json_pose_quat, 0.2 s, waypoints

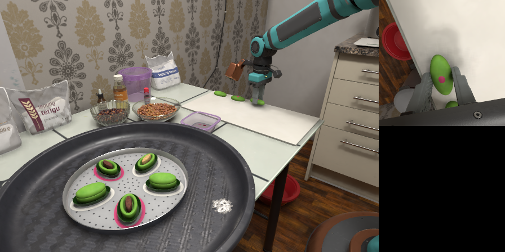R 605 -355 32, 0 0 -100, 26 97 0, 31. Camera 343 678 449, 45 -76 -46, -87 -50 -2
{"arm": {"position": [0.605, -0.355, 0.032], "rotation": [0.001, 0.131, 0.991, 0.001], "gripper": 0.031}}

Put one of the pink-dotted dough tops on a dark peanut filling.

{"arm": {"position": [0.607, -0.341, 0.072], "rotation": [0.001, 0.136, 0.991, 0.003], "gripper": 0.028}}
